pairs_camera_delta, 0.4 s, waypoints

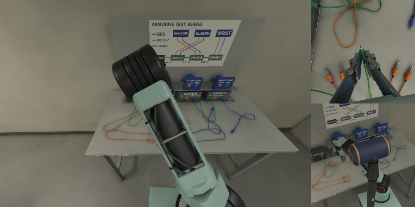R 13 41 776, 21 66 73, 49 57 -66, 12. Base. Camera 663, 0 -74 -67

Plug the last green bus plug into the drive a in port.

position x=-24 y=-51 z=+69 rotation rx=+2.8 ry=-31.8 rz=-28.3 grip=-12 | base forward=+0 left=+0 turn_left=+0.0
